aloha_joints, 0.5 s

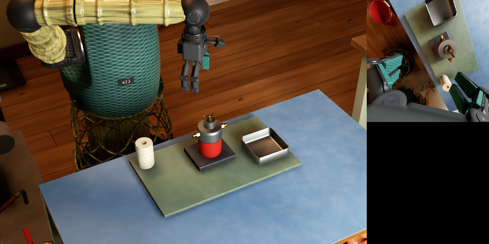R joints 136 13 74 89 -45 -89 14, 633 132 1116, -1 0 -100, 82 -57 -1, 112. Torso joints 422. Camera 2065 -344 2171, -74 22 -63, 31 95 -3
[2.368, 0.231, 1.293, 1.551, -0.789, -1.552, 0.239, 1.00, 0.422]

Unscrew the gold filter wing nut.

[2.277, 0.205, 1.350, 1.447, -0.873, -1.612, -0.166, 1.00, 0.422]
